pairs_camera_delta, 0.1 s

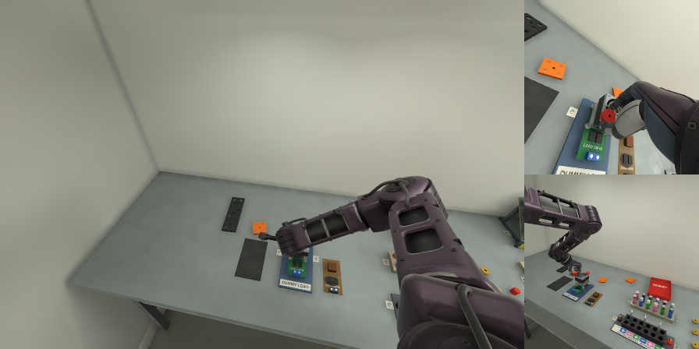R 99 230 723, -1 75 66, 44 -59 68, 11, tips 14 23 104, 13 57 106, 6 37 55, -9 35 49, -18 35 44. Base. Camera 758, 0 -75 -66

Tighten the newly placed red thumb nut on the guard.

position x=+1 y=+1 z=+0 rotation rx=-0.5 ry=+22.9 rz=+19.5 grip=-11 thumb thumb_x=+0 thumb_y=+6 thumb_z=-1 index index_x=+1 index_y=-7 index_z=-2 middle middle_x=+0 middle_y=+0 middle_z=+1 ring ring_x=+0 ring_y=+0 ring_z=+0 little little_x=+0 little_y=-1 little_z=+1 | base forward=+0 left=+0 turn_left=+0.0
